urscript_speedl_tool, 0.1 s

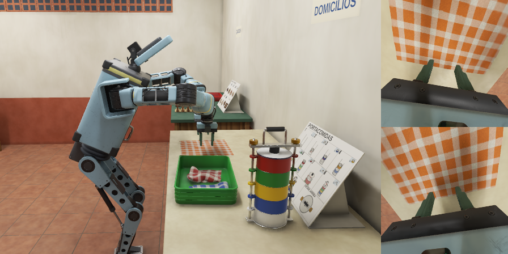R 91 520 1622, -1 100 0, 100 1 6, 52. L 80 518 1840, 1 100 0, -100 1 -6, 52. Base. Camera 580, 0 25 97, 100 0 0

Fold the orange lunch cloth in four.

speedl(in_tool([-0.010, 0.011, 0.049, 0.00, 0.00, 0.00]), a=5) # right
rq_move(135) # right
speedl(in_tool([0.000, 0.000, 0.059, 0.00, 0.00, 0.00]), a=5) # left
rq_move(135) # left
set_base([0.000, 0.000, 0.00])
